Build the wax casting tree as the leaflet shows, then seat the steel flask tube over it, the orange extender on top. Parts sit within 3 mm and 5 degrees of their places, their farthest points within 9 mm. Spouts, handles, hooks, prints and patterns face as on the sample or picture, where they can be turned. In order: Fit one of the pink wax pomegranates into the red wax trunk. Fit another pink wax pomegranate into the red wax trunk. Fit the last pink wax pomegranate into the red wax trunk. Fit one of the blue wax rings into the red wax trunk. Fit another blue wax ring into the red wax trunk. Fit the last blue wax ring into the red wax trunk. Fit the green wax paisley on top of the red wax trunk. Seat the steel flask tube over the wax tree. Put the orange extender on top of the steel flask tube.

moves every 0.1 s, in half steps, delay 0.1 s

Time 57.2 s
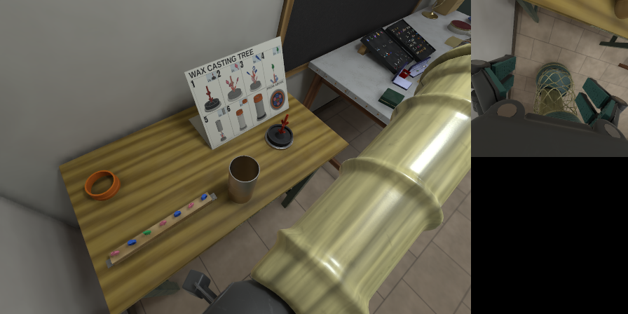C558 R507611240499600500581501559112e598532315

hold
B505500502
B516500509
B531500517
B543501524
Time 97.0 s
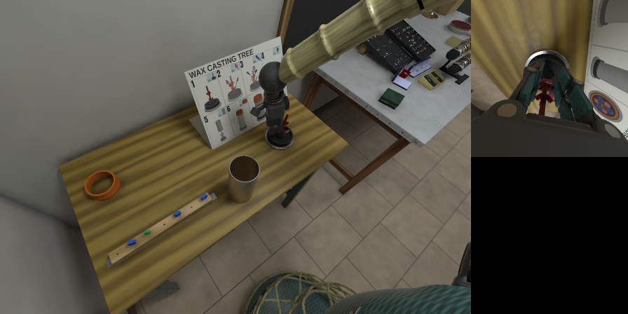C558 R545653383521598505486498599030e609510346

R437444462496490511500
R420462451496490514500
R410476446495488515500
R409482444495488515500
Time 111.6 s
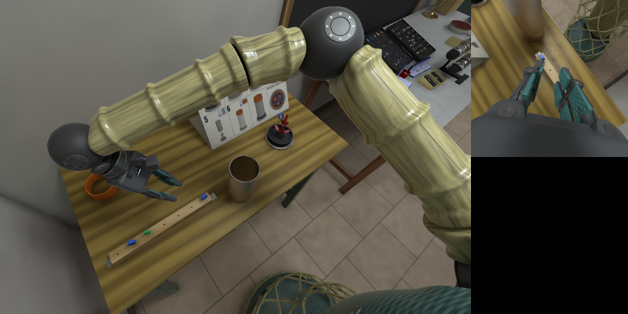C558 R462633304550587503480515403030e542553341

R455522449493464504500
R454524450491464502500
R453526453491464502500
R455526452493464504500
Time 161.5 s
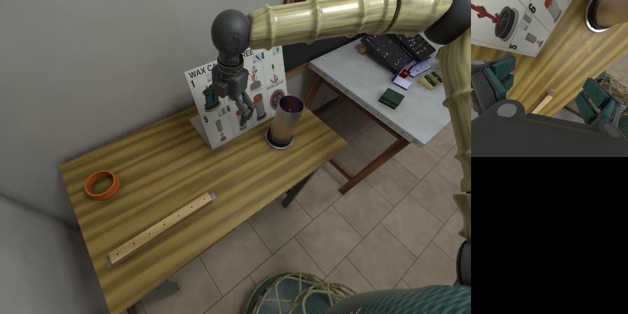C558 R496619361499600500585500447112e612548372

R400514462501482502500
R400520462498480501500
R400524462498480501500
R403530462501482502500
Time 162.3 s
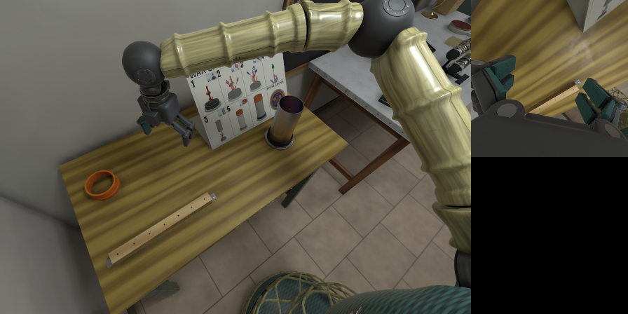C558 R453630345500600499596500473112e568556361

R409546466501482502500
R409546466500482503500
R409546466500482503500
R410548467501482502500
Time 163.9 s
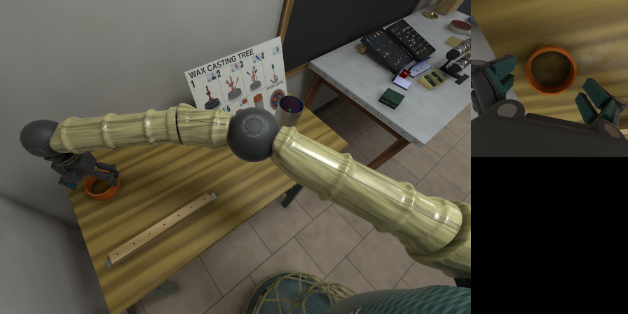C558 R396662323500600499599500512112e515590319

R500502500
R501516504
R502532509
R501538507500500503500
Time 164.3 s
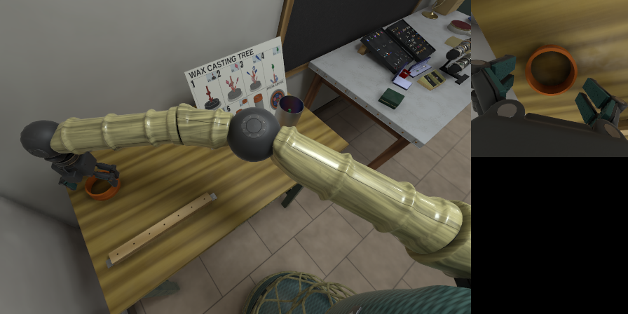C558 R396664323500600500599500512112e515591320

R500534503
R500520500500500500500
R502506499
hold
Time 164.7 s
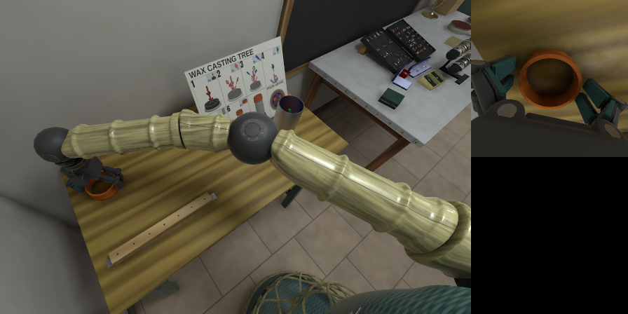C558 R396671324499600499599501512112e515595320

R500498500500500500472
R500500500
hold
R500500500
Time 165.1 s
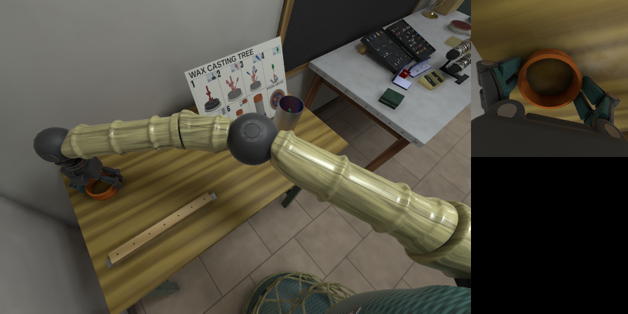C558 R396671324499600499599501512093e515595320

hold
hold
hold
hold
R500480500
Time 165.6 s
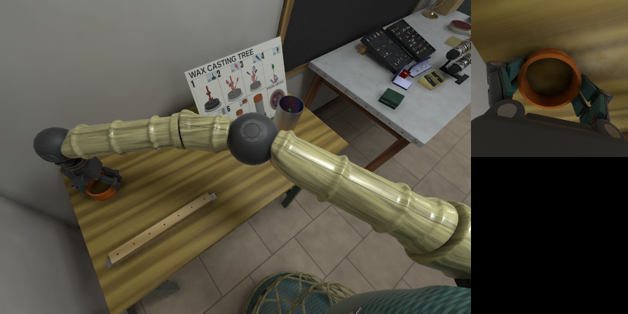C558 R396670324499600499599501512092e515595320

R507458502
R532440512
R561436524
R580436534
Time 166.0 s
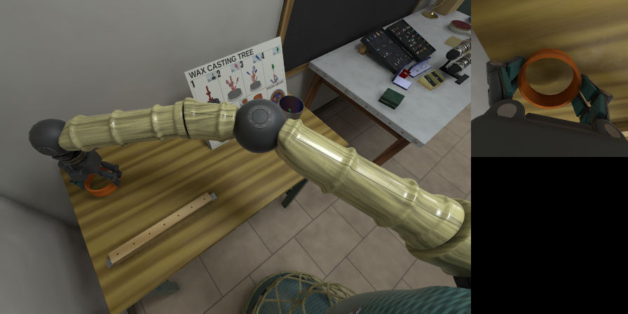C558 R400661326499600500599501512092e518589325

R588442534
R591446534499500498500
R594446535
R595448536
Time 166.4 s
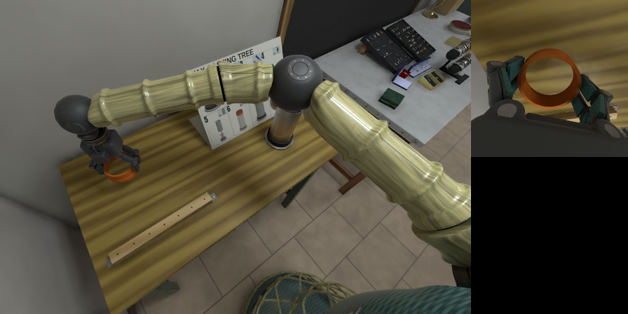C558 R422648334498600500599502512092e541573347

R594448537
R593450536
R593450536500500500500
R594450535
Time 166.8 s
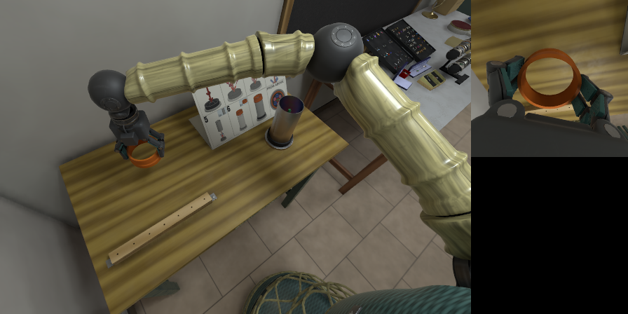C558 R442637342498600500599502512092e561564360

R595450536
R595454536
R597456538
R600462538
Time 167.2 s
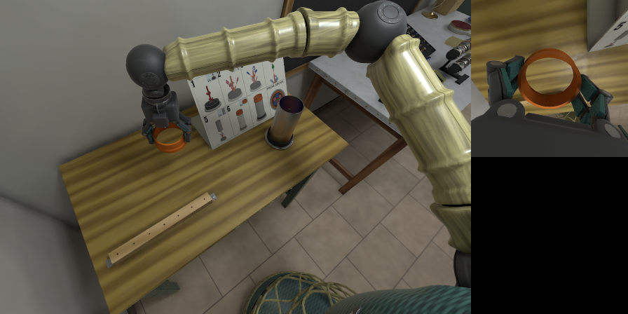C558 R463627349497600500599503512092e582557368

R600464538
R601470539
R601474539500502497500
R602482538
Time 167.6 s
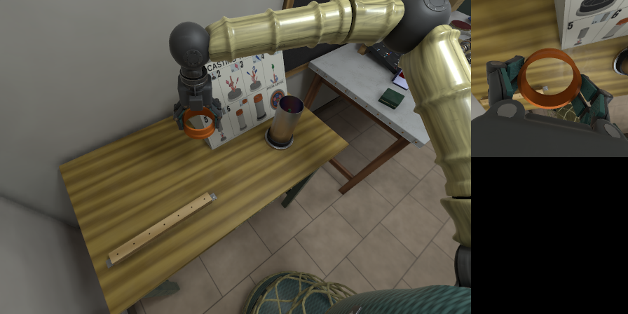C558 R485620357498600500599502512092e605554373

R604484539
R604488539500500500500
R605490541
R604496539
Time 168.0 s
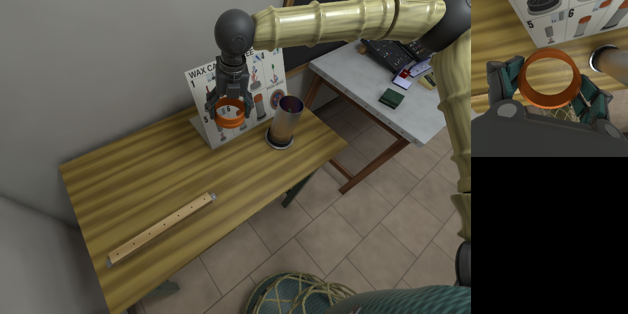C558 R504618365497600501599503512092e623555375

R604496539
R604496539
R605496538
R605496538
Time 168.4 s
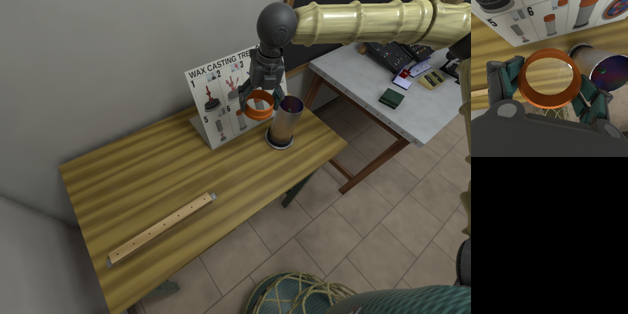C558 R530617374497600501599503512092e652560374

R602496538
R590496533
R576500529
R557504522
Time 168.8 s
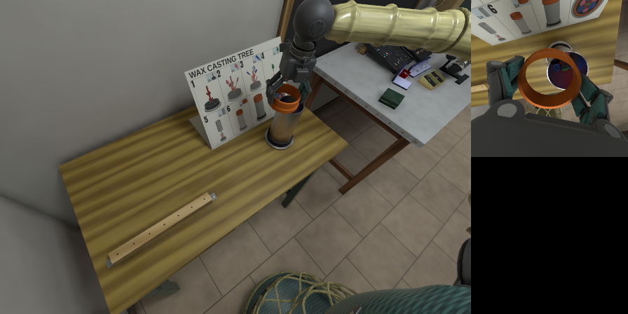C558 R550617382497600501599503512092e671567371

R539508514
R519506507
hold
hold
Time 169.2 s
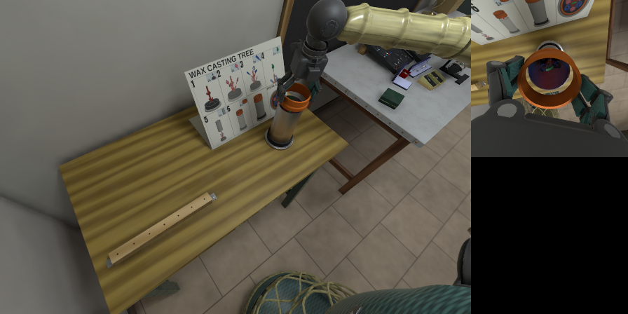C558 R555618384497600501599503512092e675569369

hold
R499506496e500510503
R499514496
R497518497499500498500
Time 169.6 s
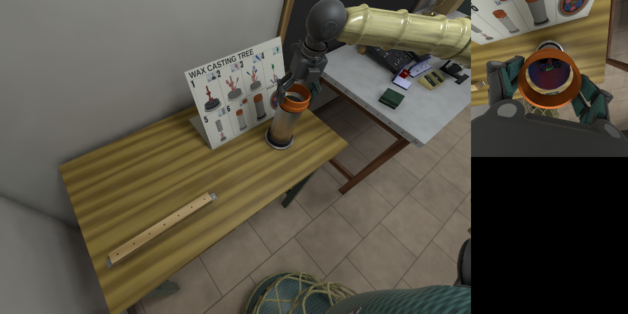C558 R555620384498600501599502512092e675570370

R497516497
R497516497
R499516498
R500518497
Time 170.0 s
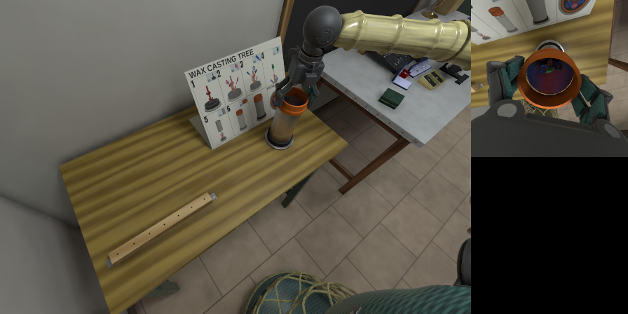C558 R555622383498600501599502511092e675571370

R500522497
R500522497
R500522497
R499520496
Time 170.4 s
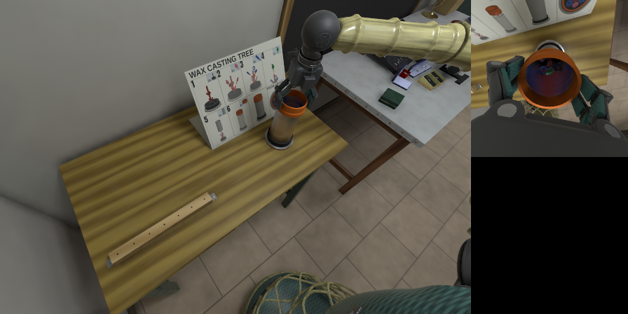C558 R555625384499600500599501512092e675571370

hold
R500514497
R500510497501500502519
R500506497
R500504497
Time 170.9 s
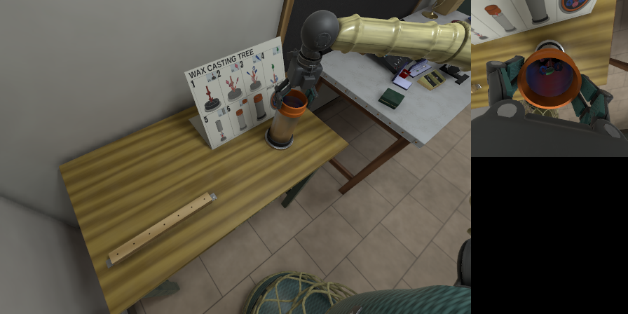C558 R555625384499600500599501512098e675571370

hold
hold
hold
R499498498
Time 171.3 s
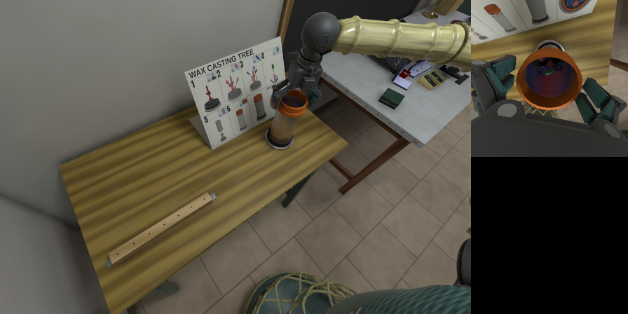C558 R555625383498600501599502512111e675571370

hold
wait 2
R499484498
R499466498
R500446494
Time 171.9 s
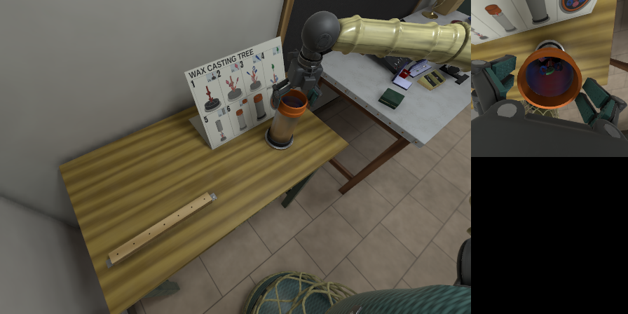C558 R555623383498600501599502512111e675570370

R502432485
R505426469
R510432454
R514460443
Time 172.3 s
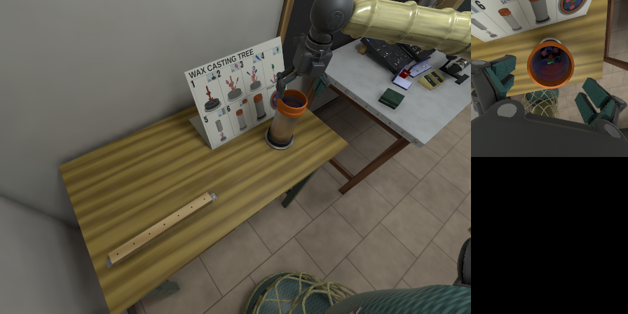C558 R556610380498600501599502512111e675567369

R514490440
R510512451
R506516468
R504510483500500500500
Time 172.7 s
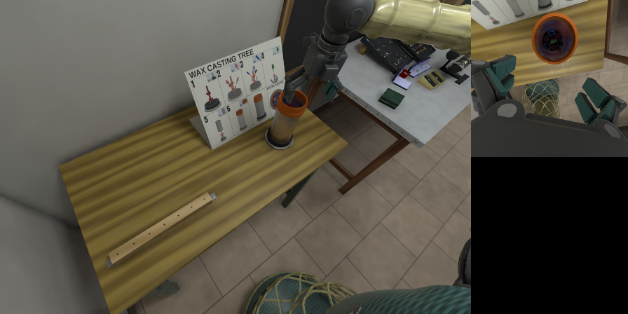C558 R559607367498600501599502512111e679566367

hold
R499500498
hold
hold
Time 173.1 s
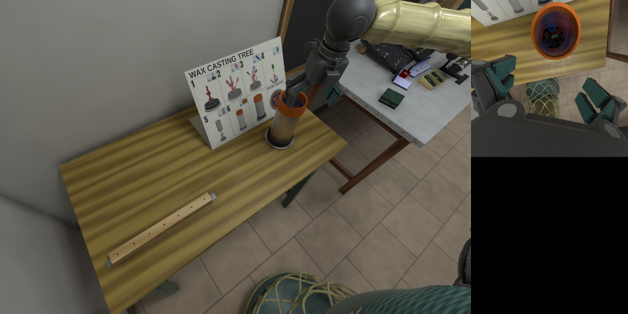C558 R559607366498600501599502512111e679566367

hold
R500500500
hold
hold
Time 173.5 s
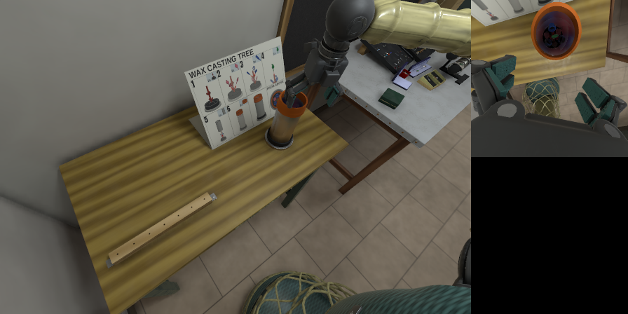C558 R559608366498600501599502512111e679566367

hold
hold
hold
hold
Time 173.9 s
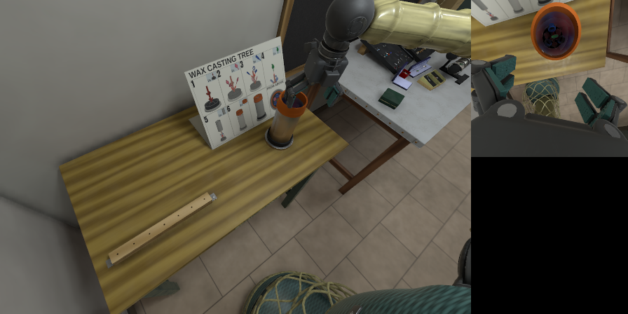C558 R559608366498600501599502512111e679566367

done
